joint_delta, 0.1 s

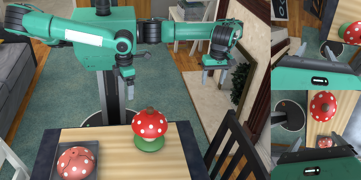R joints 123 5 -104 96 -58 78 155, 473 95 307, 0 0 -100, 95 31 0, 110. L joints 109 82 -88 114 101 -108 34, 448 466 302, 1 0 -100, 1 -100 0, 66. Torso joints 544. Base. Camera 1269 92 908, -79 4 -61, 6 100 -1

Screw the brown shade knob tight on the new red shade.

done
